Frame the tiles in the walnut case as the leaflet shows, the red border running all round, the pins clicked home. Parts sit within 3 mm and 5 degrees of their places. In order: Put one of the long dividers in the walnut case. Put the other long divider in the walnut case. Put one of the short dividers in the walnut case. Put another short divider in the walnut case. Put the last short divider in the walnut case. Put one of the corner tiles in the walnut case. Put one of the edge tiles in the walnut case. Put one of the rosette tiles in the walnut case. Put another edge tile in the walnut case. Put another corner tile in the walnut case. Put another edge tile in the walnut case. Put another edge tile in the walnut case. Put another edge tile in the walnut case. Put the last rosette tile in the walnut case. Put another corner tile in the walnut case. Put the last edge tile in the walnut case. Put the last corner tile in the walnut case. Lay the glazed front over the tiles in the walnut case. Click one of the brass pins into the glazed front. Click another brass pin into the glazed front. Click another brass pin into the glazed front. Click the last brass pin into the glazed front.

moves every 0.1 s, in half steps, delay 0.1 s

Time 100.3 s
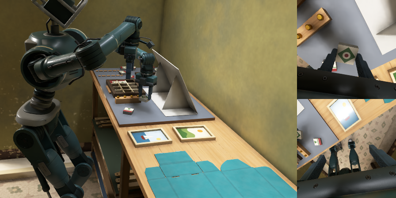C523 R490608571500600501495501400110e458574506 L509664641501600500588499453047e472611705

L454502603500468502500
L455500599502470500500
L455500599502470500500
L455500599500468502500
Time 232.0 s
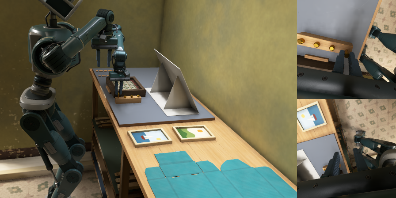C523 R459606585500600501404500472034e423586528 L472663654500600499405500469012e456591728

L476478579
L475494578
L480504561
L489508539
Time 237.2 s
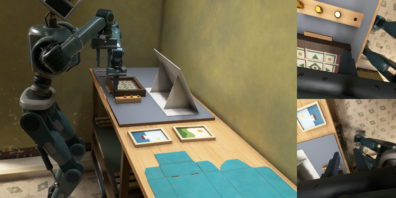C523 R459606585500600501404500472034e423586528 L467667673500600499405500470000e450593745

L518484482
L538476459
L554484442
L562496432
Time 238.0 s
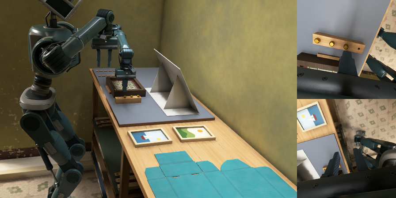C523 R459605585500600501404500472034e423586528 L482664658500600499405500469000e456595727

hold
hold
L500500500500498500525
hold
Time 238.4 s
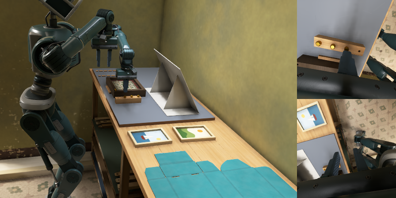C523 R459606585500600501404500472034e423586528 L482664657500600499405500469000e456595727

L500500500500500500500
hold
hold
hold
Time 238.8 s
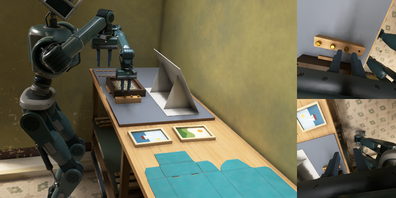C523 R459606585500600501404500472034e423586528 L482664657500600499405500469025e456595727

hold
L500512500
L500528500
L500538500e502512494
L500538500
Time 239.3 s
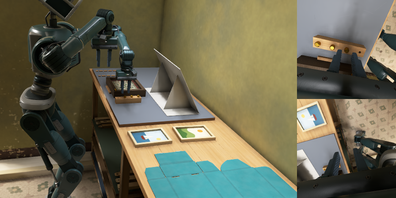C523 R459606585500600501404500472034e423586528 L482668657500600499405500469025e457597726

L501524498
hold
hold
L500500500500500500475
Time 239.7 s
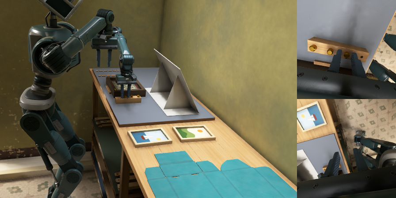C523 R459606585500600501404500472034e423586528 L482672657500600499405500469025e457598726

hold
hold
hold
hold
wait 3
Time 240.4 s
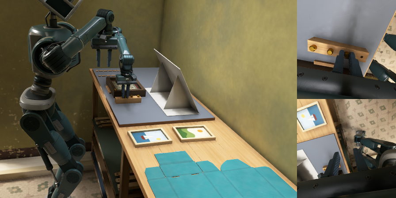C523 R459606585500600501404500472034e423586528 L482672657500600499405500469012e457598726

hold
L500492500
L500480500
L500456500
L499436502
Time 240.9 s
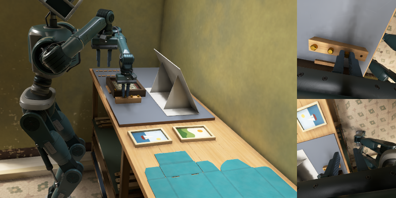C523 R459606585500600501404500472034e423586528 L482670657500600499405500469012e457596726

L514436519
L534450540
L554472559
L566490572
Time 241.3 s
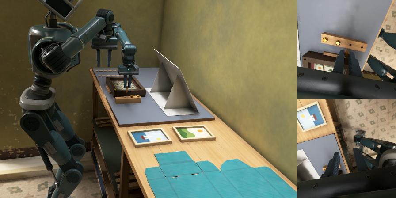C523 R459606584500600501404500472034e423586528 L485658661500600499405500469012e455591730

L571500581
L572502583
L563506573
L553514561
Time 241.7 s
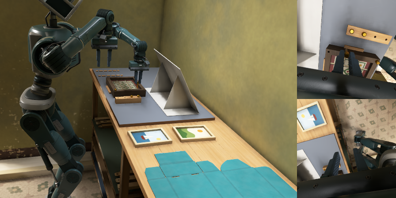C523 R459606585500600501404500472034e423586528 L500657678500600499405500469012e454593736

L537518541
L520518521
L506514507
hold
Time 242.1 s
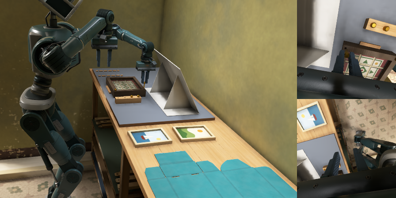C523 R459606585500600501404500472034e423586528 L509660687500600499405500469012e454596738

L500500500
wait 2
L500502500
L499504502
L499508502497500501500
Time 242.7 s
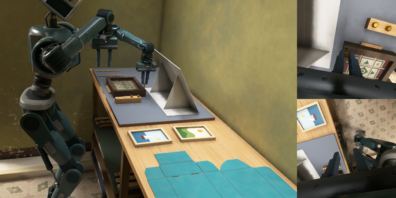C523 R459606585500600501404500472034e423586528 L509661687500600500405500469012e454597738

L500510500
L502512501
L500512500
L500512500
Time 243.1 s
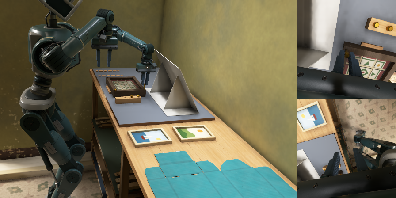C523 R459606585500600501404500472034e423586528 L509663688500600498405499469012e454598738

L500512500
L500512500
L500512500
L500514500
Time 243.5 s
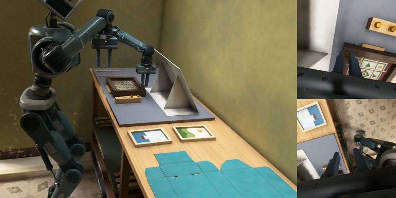C523 R459605585500600501404500472034e423586528 L509665688500600498405499469012e454599738

hold
hold
hold
L500504500500500500510
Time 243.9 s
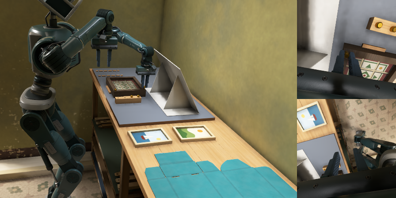C523 R459606585500600501404500472034e423586528 L509667688500600499405499469012e454600738

L500504500500500500507
hold
hold
L500492500
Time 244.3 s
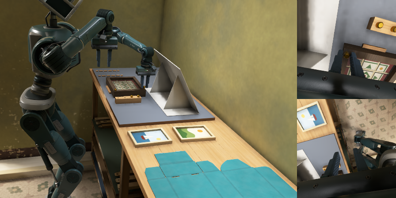C523 R459606585500600501404500472034e423586528 L509667688500600499405499469019e454600738

L500480500501500498500
L500474500
L500484500
L500496500502500501500
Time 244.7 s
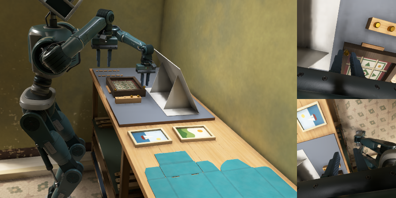C523 R459606585500600501404500472034e423586528 L509663688501600499405500469019e453598739

hold
hold
L500500500500500500480
hold
